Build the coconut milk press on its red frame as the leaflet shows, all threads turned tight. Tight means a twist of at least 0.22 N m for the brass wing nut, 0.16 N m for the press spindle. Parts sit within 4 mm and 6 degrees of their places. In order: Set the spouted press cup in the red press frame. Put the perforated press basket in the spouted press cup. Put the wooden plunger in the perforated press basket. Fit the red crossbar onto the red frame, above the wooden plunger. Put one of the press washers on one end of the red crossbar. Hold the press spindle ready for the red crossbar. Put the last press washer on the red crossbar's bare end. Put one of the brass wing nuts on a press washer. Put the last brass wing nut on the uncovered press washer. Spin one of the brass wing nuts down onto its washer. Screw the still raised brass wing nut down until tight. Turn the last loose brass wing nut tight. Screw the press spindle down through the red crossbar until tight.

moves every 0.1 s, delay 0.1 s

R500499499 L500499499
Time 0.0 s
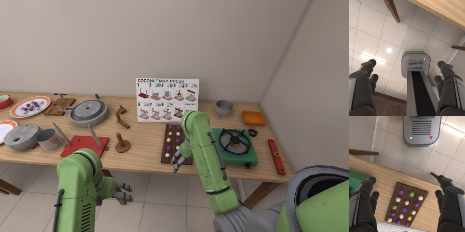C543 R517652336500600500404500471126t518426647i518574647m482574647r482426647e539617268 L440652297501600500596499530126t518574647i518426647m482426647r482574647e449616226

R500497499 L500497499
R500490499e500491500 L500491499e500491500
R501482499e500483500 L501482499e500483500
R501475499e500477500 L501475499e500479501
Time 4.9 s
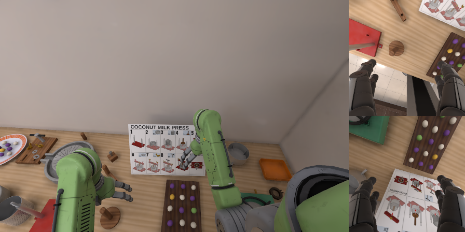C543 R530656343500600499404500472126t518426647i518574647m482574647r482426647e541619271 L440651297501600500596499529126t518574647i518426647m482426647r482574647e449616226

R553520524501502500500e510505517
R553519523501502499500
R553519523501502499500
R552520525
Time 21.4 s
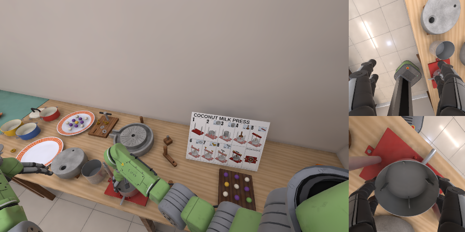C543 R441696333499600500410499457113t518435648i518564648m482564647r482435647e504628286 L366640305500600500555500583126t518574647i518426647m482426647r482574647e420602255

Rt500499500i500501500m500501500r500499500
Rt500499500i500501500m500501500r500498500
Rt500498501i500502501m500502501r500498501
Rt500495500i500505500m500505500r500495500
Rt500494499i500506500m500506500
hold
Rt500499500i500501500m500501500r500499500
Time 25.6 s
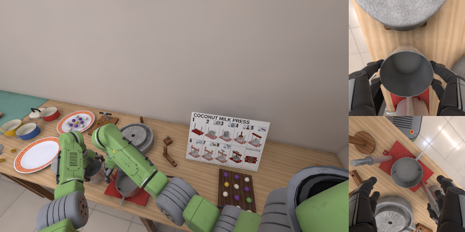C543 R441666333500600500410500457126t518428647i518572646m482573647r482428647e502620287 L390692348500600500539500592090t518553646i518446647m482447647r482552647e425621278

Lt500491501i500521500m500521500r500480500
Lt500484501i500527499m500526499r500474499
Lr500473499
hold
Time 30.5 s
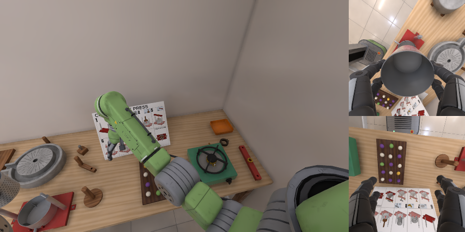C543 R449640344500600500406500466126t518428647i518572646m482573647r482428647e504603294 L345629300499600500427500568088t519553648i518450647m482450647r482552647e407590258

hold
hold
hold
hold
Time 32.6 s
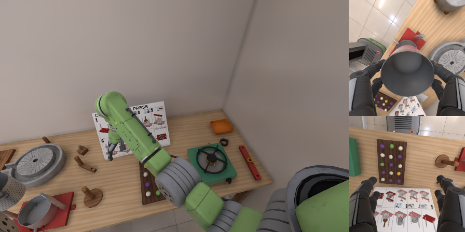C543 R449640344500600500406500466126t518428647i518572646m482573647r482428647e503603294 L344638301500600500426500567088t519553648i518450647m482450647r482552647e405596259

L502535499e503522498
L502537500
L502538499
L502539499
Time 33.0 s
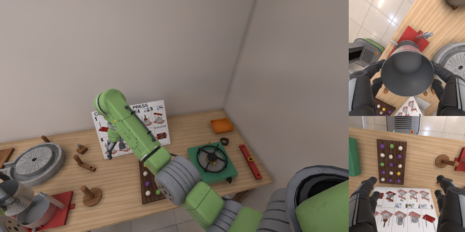C543 R449638344500600500406500466126t518428647i518572646m482573647r482428647e503601294 L344651301500600500426500567088t519553648i518450647m482450647r482552647e407604258

L502537499
L502535499
L502531499
L501526499
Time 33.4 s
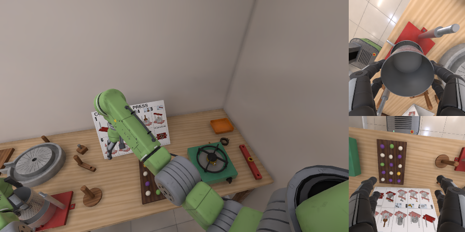C543 R449638344500600500406500466126t518428647i518572646m482573647r482428647e503601294 L344669301500600499426501567088t519553648i518450647m482450647r482552647e408613257

L501522499
L502520499
L502518499
L502515499
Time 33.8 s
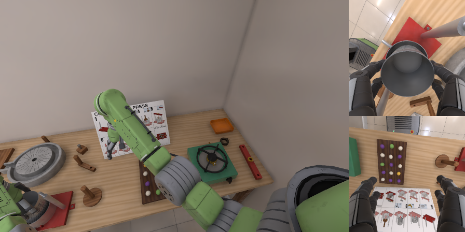C543 R449638344500600500406500466126t518428647i518572646m482573647r482428647e503601294 L344680301500600499426500567088t519553648i518450647m482450647r482552647e408618257

L501510499
L501504499
hold
L502499499
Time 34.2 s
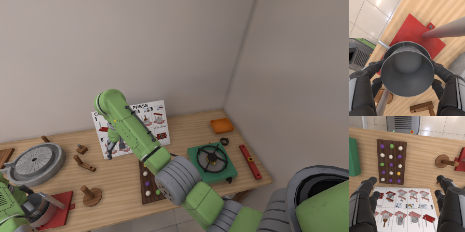C543 R449638344500600500406500466126t518428647i518572646m482573647r482428647e503601294 L344685301500600500426500567088t519553648i518450647m482450647r482552647e408620257

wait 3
L502500499t500493500i501512500m501512500r501486500
Lt499500500i500500501m500500501r500500501
Lt500501500i500499500m500499500r500501500
Lt500501500i500499500m500499500r500501500
Lt500502500i500498500m500498500r500501500
Lt500503500i500498500m500498500r500502500
Lt500508500i500491500m500490500r500509500
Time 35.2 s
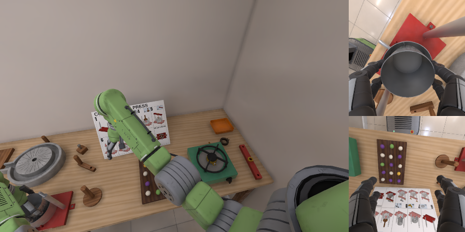C543 R449638344500600500406500466126t518428647i518572646m482573647r482428647e503601294 L344686301500600499426500567093t519556647i518447647m482447647r482555647e408620257

Lt500508499i500490499m500489499r500510499
Lr500507499
hold
Li500498500
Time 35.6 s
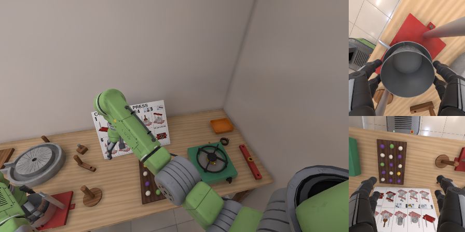C543 R449638344500600500406500466126t518428647i518572646m482573647r482428647e503601294 L344686301500600500426500567110t519564647i518437647m482437647r482564646e408620257

hold
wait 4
L501493499
L501486499
L501476499
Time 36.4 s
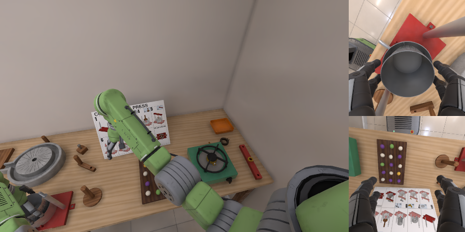C543 R449638344500600500406500466126t518428647i518572646m482573647r482428647e503601294 L344685301500600500426500567113t519565646i518436647m482436647r482564646e408620257

L501467499
L501459500
L503456499t500496500i500502500m500503500r500496500
L506459498t500490500i500508500m500508500r500491500
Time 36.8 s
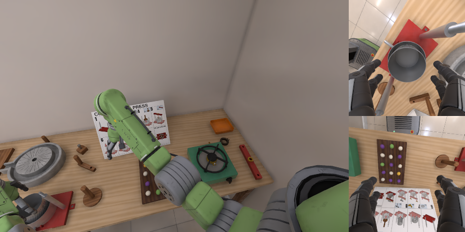C543 R449638344500600500406500466126t518428647i518572646m482573647r482428647e503601294 L344672301499600500426500567113t519565646i518436647m482436647r482564646e408615257

L512465497t500487500i500511500m500512500r500487500
L524475497i500511500m500512500r500487500
L537487498t500494500i500511500m500512500r500487500
L544499507t500496500i500511500m500512500r500487500
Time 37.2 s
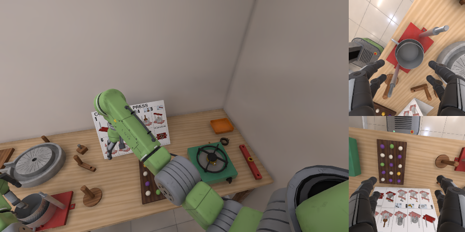C543 R449638344500600500406500466126t518428647i518572646m482573647r482428647e503601294 L349657300499600500426499567090t519552646i518446647m482447647r482552646e411610255

L544507517t500496500i500512500m500512500r500487500
L542512527500499499500t500494500i500512500m500512500r500488500
L538514533t500492500i500512500m500512500r500488500
L540516531t500491500i500512500m500512500r500490500
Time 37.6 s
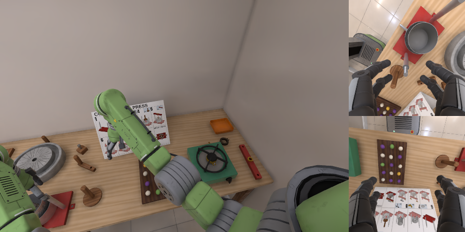C543 R449638344500600500406500466126t518428647i518572646m482573647r482428647e502601295 L367659307499600500425499567072t519547646i518459647m482461647r482537646e421614255

L543515526t500490500i500511500m500505500r500495500
L547515518t500488500i500505500m500505500r500496500
L547513513t500488500i500504500
L541512510t500494499i500511497m500512497r500489498
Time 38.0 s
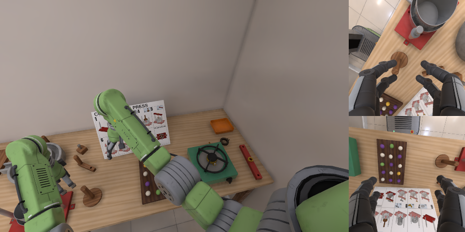C543 R449638344500600500406500466126t518428647i518572646m482573647r482428647e503601294 L385666319500600500425500566047t519535646i518471647m482470647r482529646e429619257

L530509508t500499500i500502500m500501500r500499500
L516505505t500497499i500504499m500503499r500497499
L505501501t500498501i500496501m500496501r500504501
hold
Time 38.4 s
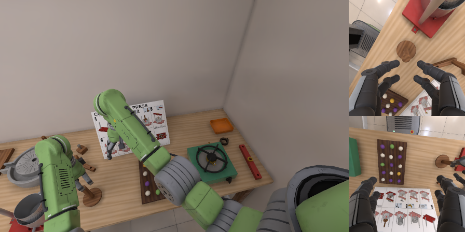C543 R449638344500600500406500466126t518428647i518572646m482573647r482428647e502601294 L398670323500600500425500566036t519529646i518476646m482476646r482524646e434623256

hold
hold
Li500499500
L502506499
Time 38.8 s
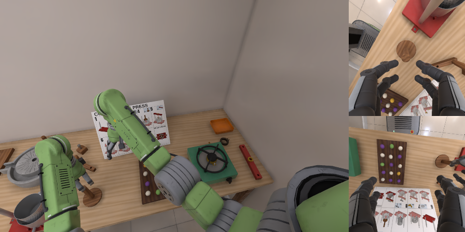C543 R449638344500600500406500466126t518428647i518572646m482573647r482428647e502601294 L398670323500600500425500566036t519527647i518474646m482474646r482526646e434623256

L502520498
L502527497
L501527497
L501518499501499500500
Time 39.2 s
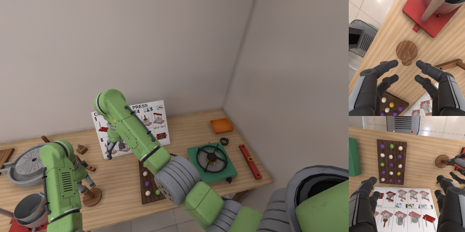C543 R449638344500600500406500466126t518428647i518572646m482573647r482428647e502601294 L398677322500600500425500566037t519527647i518473646m482474646r482526646e434626255

L501507499
L502501499
hold
Lt500494499i500505500m500505500r500495500
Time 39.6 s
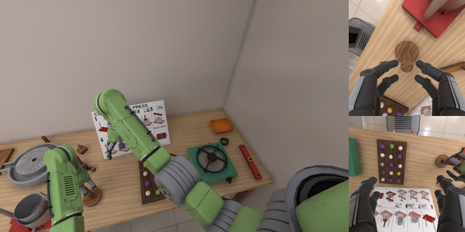C543 R449638344500600500406500466126t518428647i518572646m482573647r482428647e502601294 L398682322500600500425500566037t519527647i518473646m482474646r482526646e435629254

Lt500488499i500511500m500510500r500489500
Lt500488500i500512500m500511500r500488500
Lt500493500i500508500r500492500
Lt500495497i500510496m500509496r500491496
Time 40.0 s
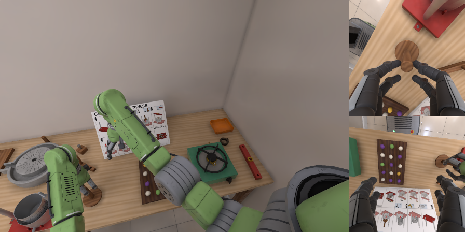C543 R449638344500600500406500466126t518428647i518572646m482573647r482428647e502601294 L398682322500600500425500566021t519518647i518481647m482481646r482518647e435629254

Lt500485492i500525487m500521489r500479489
Lt500475485i500537477m500532480r500468479
Lt500474486m500526484r500474484
Lt500472486i500537479m500525486r500475485
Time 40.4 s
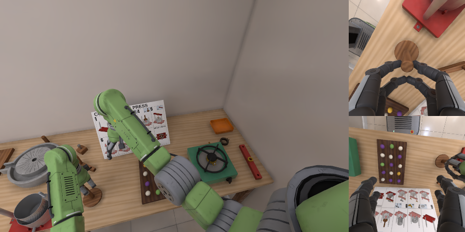C543 R449638344500600500406500466126t518428647i518572646m482573647r482428647e502601294 L398682322500600500425500566017t519517646i518483645m482494641r482505641e435629254

Lm500524486
hold
hold
L501489499
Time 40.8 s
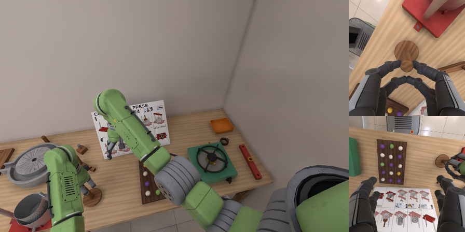C543 R449638344500600500406500466126t518428647i518572646m482573647r482428647e502601294 L398682322500600500425500566016t519516645i518483646m482495641r482505641e435629254

L499478500
L493466505500496500500
L484457510499492500500
L471456516500489501500
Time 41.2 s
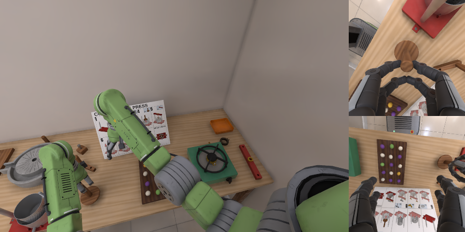C543 R449638344500600500406500466126t518428647i518572646m482573647r482428647e502601294 L397674323500600501423500564016t519516645i518483646m482495641r482505641e434625256

L461461520500488501500
L454466519500487500500
L450469515500485500500
L448471506500483501500
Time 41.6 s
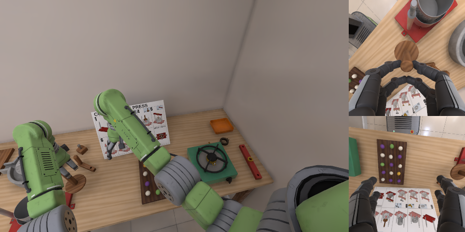C543 R449638344500600500406500466126t518428647i518572646m482573647r482428647e502601294 L380657331500600500413500549016t519516645i518483646m482495641r482505641e422613268

L447473497501482502500
L450479483501482501500
L454484470501481501500
L463491458500482501500
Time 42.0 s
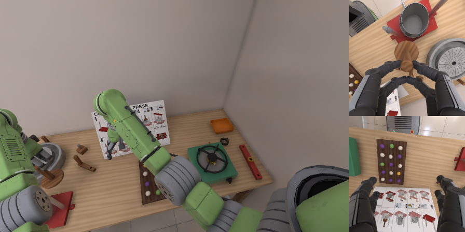C543 R449638344500600500406500466126t518428647i518572646m482573647r482428647e503601294 L357647330500600500403500525016t519516645i518483646m482495641r482505641e408602273

L473497450500484501500
L484502453500489501500
L493503462500493501500
L499502478
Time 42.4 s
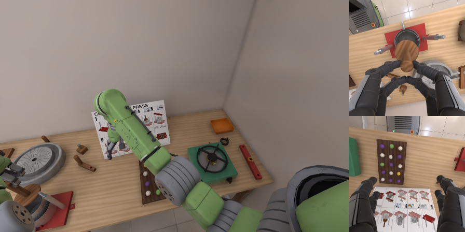C543 R449638344500600500406500466126t518428647i518572646m482573647r482428647e503601294 L344645311499600501400499502016t519516645i518483646m482495641r482505641e404604264

L502500493499499500500
hold
hold
hold
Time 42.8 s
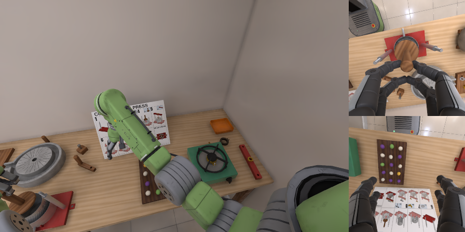C543 R449638344500600500406500466126t518428647i518572646m482573647r482428647e503601294 L343646306499600500400499499016t519516645i518483646m482495641r482505641e404605261

hold
L501512498
L501525498
L501530499
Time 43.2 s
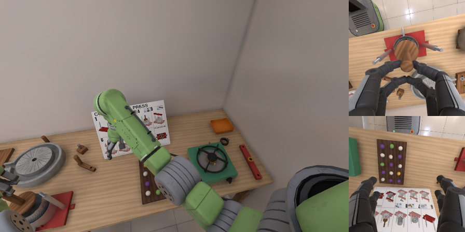C543 R449638344500600500406500466126t518428647i518572646m482573647r482428647e503601294 L343648306499600500400499499016t519516645i518483646m482495641r482505641e404607261

L501528500
L502529500
L502530499
L502530499
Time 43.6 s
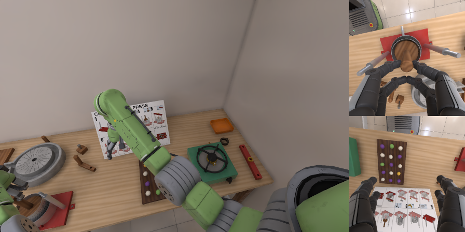C543 R449638344500600500406500466126t518428647i518572646m482573647r482428647e503601294 L343662306499600500400499499016t519516645i518483646m482495641r482505641e405614261

L502529499
L502523499e501506500
L501515499
L501506499
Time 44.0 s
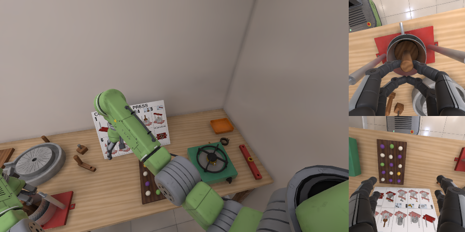C543 R449638344500600500406500466126t518428647i518572646m482573647r482428647e503601294 L343675306499600500400499499016t519516645i518483646m482495641r482505641e406620260

hold
L502500499
hold
Lt500479490i500530485m500519489r500481489
Lt500493497i500511496m500507497r500493497
Lt500501500i500500501m500499500r500501500
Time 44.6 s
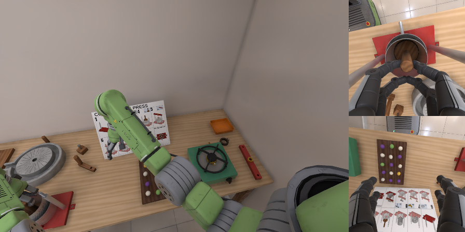C543 R449638344500600500406500466126t518428647i518572646m482573647r482428647e503602294 L343677306499600500400499499018t519517645i518482646m482494642r482505642e406620260

Lt500501500i500499500
Lt500501500i500498500m500499500r500501500
L502500499t500501500m500498500r500501500
Lt500506500i500495500m500492501r500508501
Lt500509500i500493500m500486503r500514503
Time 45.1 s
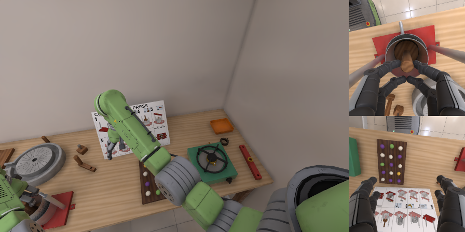C543 R449638344500600500406500466126t518428647i518572646m482573647r482428647e503602294 L343677306499600500400499499023t519519646i518480646m482492642r482508642e406620260

Lm500486503r500515503
Lt500503501i500497500m500489503r500512503
Lm500493502
Lr500504501
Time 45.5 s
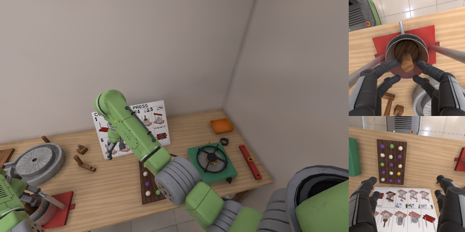C543 R449638344500600500406500466126t518428647i518572646m482573647r482428647e503602294 L343677306499600500400499499037t519527646i518474646m482477645r482523646e406621260

hold
hold
R520502502t500505500i500494500m500496499r500505500e512499498 L501493499e499500501
R539505506500501500500t500511500i500489500m500490499r500511500 L501485499
R554508508i500493500m500489499e533501491 L502476499e498497502
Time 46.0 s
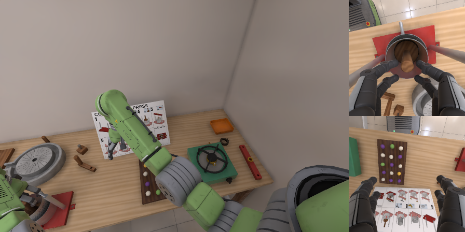C543 R452639345500600500406500466126t518429647i518571647m482572647r482429647e505602293 L344677306499600500400499499036t519526647i518474646m482475646r482525646e407621260

R562509510500502500500t500502500i500495500m500496500r500503500 L503471499
R565509510500502500500t500499500i500498500m500498500r500502500 L502470499
R564510511500502499500t500499500m500499500 L501476499500500499500
R564510511500502499500t500502500 L500486500
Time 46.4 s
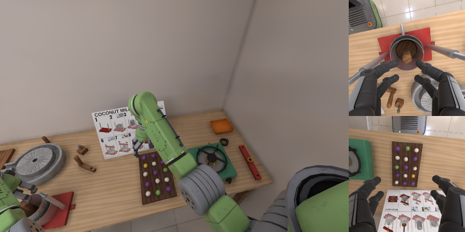C543 R476643349499600500405499468111t518436647i518562647m482563647r482437647e520605289 L343666306499600500400499499036t519526647i518474646m482475646r482525646e405619260

R564510511500503499500i500495501m500495501r500503501
R564509511500503499500t500508501i500487501m500487501r500512501e523510496
R565509511500503499500t500501500i500498500m500497500r500501500e521512499
R565509511500503499500i500504499m500504499r500497499
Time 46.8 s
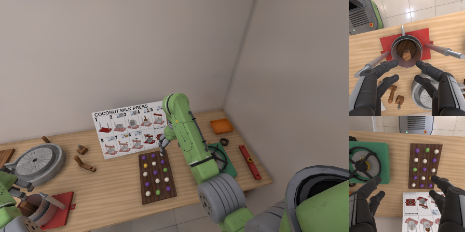C543 R504647354499600500404499471102t518439647i518557647m482557647r482442648e532608285 L343663306500600500400500499036t519526647i518474646m482475646r482525646e404617261

R565508511500503499500t500497499
R565509511500503499500
R564510511500503499500
R564511511500503499500 L501499499
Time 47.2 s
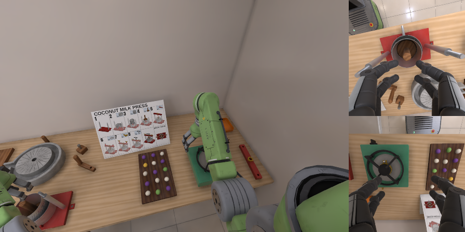C543 R531650359499600500403499476106t518439647i518560646m482560647r482440647e540610285 L343661306500600500400500499036t519526647i518474646m482475646r482525646e404616261

R564511511500503499500e519500511
R564512511500503499500e520499513
R563514511501503499500
R563517510501503499500
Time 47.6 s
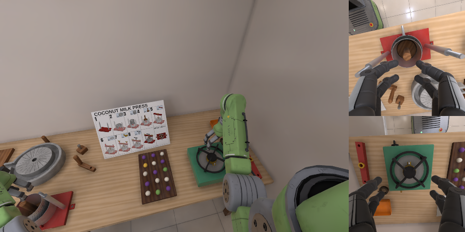C543 R559655364499600499402499480106t518439647i518561646m482561646r482439647e549611290 L343662306500600500400500499036t519526647i518474646m482475646r482525646e404616261

R562519510
R560524510501502499500
R557530509501503499500
R551537507501503499500
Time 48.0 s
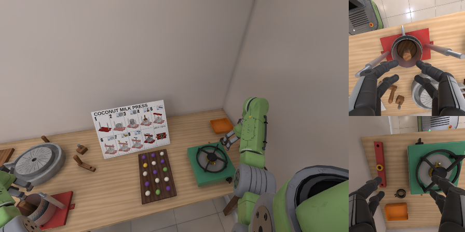C543 R585664368499600500401499483106t518439647i518561646m482561646r482439647e559613297 L343661306500600500400500499036t519526647i518474646m482475646r482525646e404616261

R545542505501502499500
R534543503
R523538501501501499500
R511522500e505507503 Le501488500
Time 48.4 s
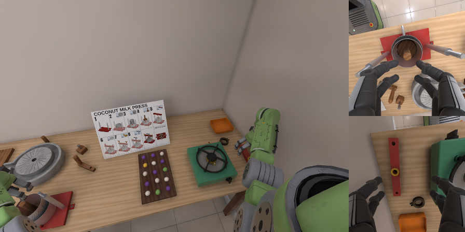C543 R604682371499600499401499486106t518439647i518561646m482561646r482439647e569616303 L343661306500600500400500499036t519526647i518474646m482475646r482525646e403616261

hold
hold
hold
R499499500
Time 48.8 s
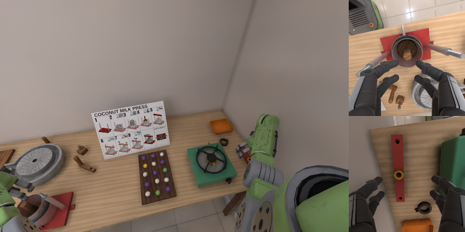C543 R607689371500600500401500487106t518439647i518561646m482561646r482439647e570620303 L343663306500600500400500499036t519526647i518474646m482475646r482525646e404615260

hold
L500500499
L499500499
hold
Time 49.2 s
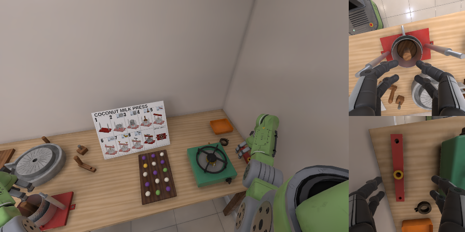C543 R607689371500600500401500487106t518439647i518561646m482561646r482439647e570620303 L343663306500600500400500499036t519526647i518474646m482475646r482525646e404615260

hold
hold
R499513498500501500500
R498526498
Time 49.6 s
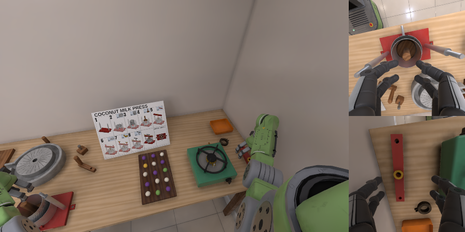C543 R607689371500600500401500487106t518439647i518561646m482561646r482439647e570620303 L342663306500600500400500499036t519526647i518474646m482475646r482525646e404615261

R498532498500501500500
R499531499
R499527499
R499520499
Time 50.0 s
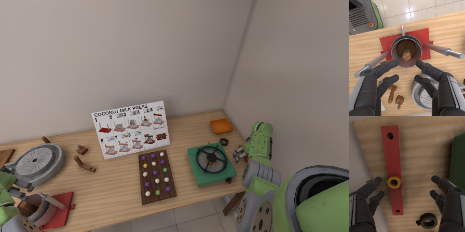C543 R606703371500600499401500488106t518439647i518561646m482561646r482439647e570623304 L342663306500600500400500499036t519526647i518474646m482475646r482525646e404615260

R500511499
R500503499
hold
Rt500506500i500497500m500497500r500502500
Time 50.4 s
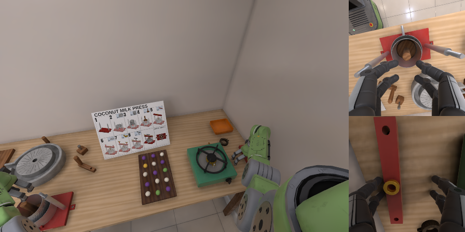C543 R606708371500600500401500488106t518439647i518561646m482561646r482439647e571623305 L342663306500600500400500499036t519526647i518474646m482475646r482525646e404615260

Rt500511500i500491500m500491500r500508500
Rt500513500i500487500m500487500r500511500
Ri500487500m500487500r500511500
Rt500493500i500487500m500487500r500511500
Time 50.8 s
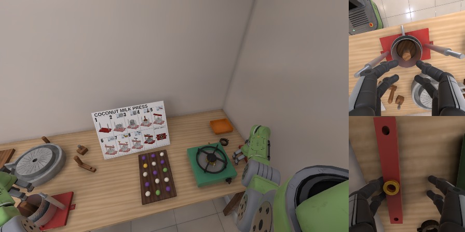C543 R606708371500600500401500488086t518449647i518551646m482551646r482447647e571623305 L342663306500600500400500499036t519526647i518474646m482475646r482525646e404615260

Ri500487500m500487500r500512500
Ri500488500m500488500r500499500
Ri500488500m500488500
Ri500488500m500488500
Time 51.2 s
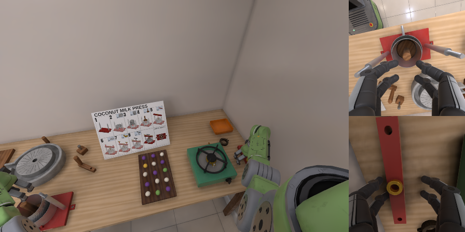C543 R606708371500600500401500488080t518441647i518537646m482537646r482454647e571623305 L342663306499600500400499499036t519526647i518474646m482475646r482525646e404615260

Ri500488500m500488500
Ri500488500m500488500
Ri500488500m500488500
Rt500520500i500487496m500487496r500518499
